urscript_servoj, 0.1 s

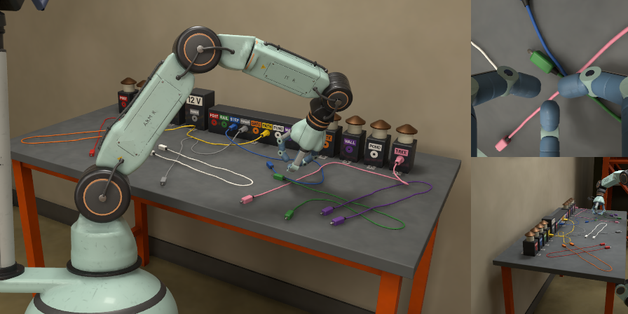R joints 78 27 83 34 87 40, 224 -442 51, 29 36 -89, -55 -70 -46, 18, tips 0 -17 132, 14 9 133, -14 9 133. Torso joints 17. Base. Camera -1051 -278 582, 93 -1 -37, -1 -100 2
servoj([1.3647, 0.4795, 1.4504, 0.5964, 1.5243, 0.7048])
rq_move(223)
set_thumb([0.000, -0.017, 0.132])
set_index([0.014, 0.009, 0.133])
set_middle([-0.014, 0.009, 0.133])
set_torso([0.017])
set_base([0.000, 0.000, 0.0000])

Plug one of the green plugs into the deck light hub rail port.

servoj([1.3608, 0.4843, 1.4516, 0.5934, 1.5318, 0.6995])
set_base([0.000, 0.000, 0.0002])
